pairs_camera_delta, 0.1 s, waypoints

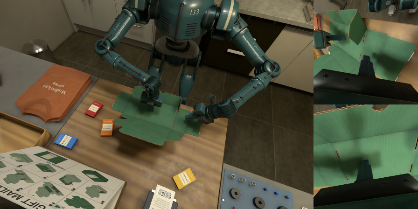R -28 26 912, -5 56 83, 97 22 -10, 0. L 162 67 847, -66 24 72, 69 57 44, 0. Base. Camera 1594, 5 -54 -84

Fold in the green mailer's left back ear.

R: position x=+0 y=+1 z=+9 rotation rx=+0.7 ry=+0.0 rz=-0.2 | L: position x=+9 y=+73 z=-35 rotation rx=-0.6 ry=+2.1 rz=-0.9 | base forward=+0 left=+0 turn_left=+0.0
